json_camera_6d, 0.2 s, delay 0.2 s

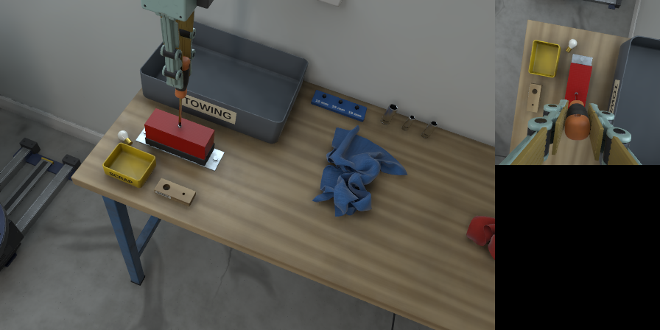R -140 -194 813, -12 57 81, 31 -75 58, 31. Camera 825, 12 -57 -81
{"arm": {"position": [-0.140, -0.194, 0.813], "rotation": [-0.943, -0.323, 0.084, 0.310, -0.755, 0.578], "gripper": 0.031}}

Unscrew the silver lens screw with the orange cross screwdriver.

{"arm": {"position": [-0.142, -0.193, 0.815], "rotation": [-0.932, 0.218, -0.288, -0.341, -0.794, 0.503], "gripper": 0.022}}
